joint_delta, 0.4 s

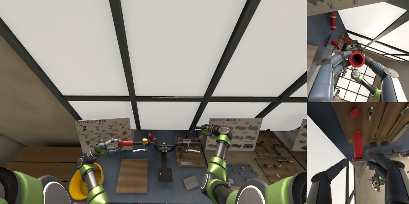R joints 34 13 83 55 -79 161, 539 -323 914, 1 71 -71, -100 1 0, 45, tips 0 -32 145, 12 31 146, -12 31 147. L joints 43 -9 92 121 -102 104, 418 227 1018, 39 -91 -12, 26 -2 97, 23, tips 0 20 145, 12 -21 146, -12 -20 146. Torso joints 693. Base. Camera 115 0 1703, 72 1 -69, 1 -100 0

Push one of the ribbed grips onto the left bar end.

R500500500500500500501t500499500i500501500m500500500 L469479520501525483484t500471485i500526488m500525489 B500500500
